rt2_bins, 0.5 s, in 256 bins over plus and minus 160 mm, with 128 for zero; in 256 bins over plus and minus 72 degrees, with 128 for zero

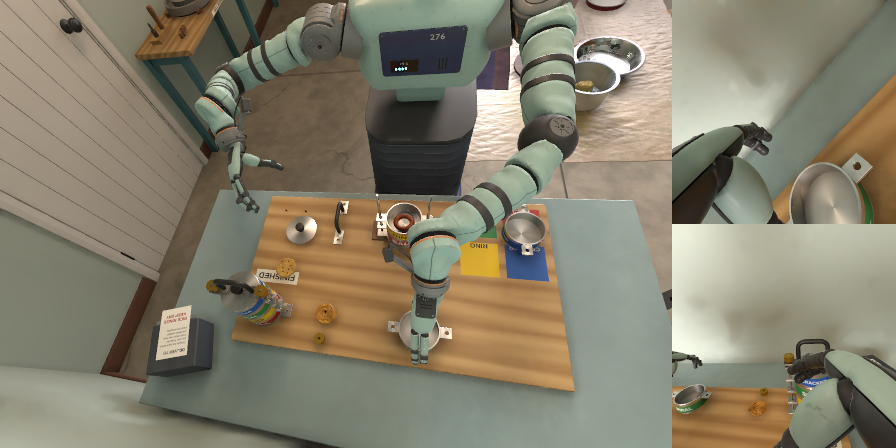R 482 -300 244, 20 74 -64, 97 -23 4, 81, tips 13 -17 100, 18 95 101, 3 95 102. L 699 30 96, 0 0 -100, -100 -1 0, 81, tips 12 26 94, 17 -108 91, 3 -100 95. Base. Camera 835 16 775, -44 -25 -86, -17 97 -19

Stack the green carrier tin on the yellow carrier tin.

0 128 128 128 128 128 128 0 128 128 128 128 128 128 128 128 128 128 127 120 128 128 128 0 128 120 135 128 137 135 128 135 135 128 128 128
